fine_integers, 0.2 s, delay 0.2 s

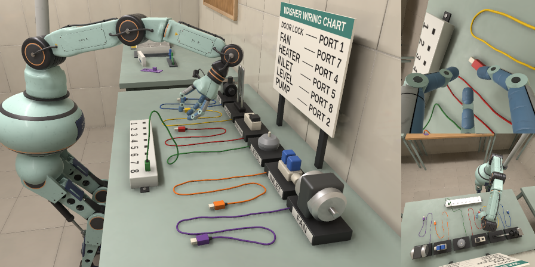R 467 -262 74, -61 6 -79, 79 -9 -61, 31, tips 0 -24 147, 21 12 147, -21 12 146. Base. Camera 313 -1347 536, 16 88 -45, 98 -18 0
46693,-26233,7439,-19383,-17265,5985,3148,0,-2383,14653,2063,1175,14664,-2067,1151,14637,0,0,0

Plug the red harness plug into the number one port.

46861,-26306,6084,-19204,-17192,6097,3138,0,-2400,14660,2053,1174,14668,-2022,1128,14617,3,-22,0
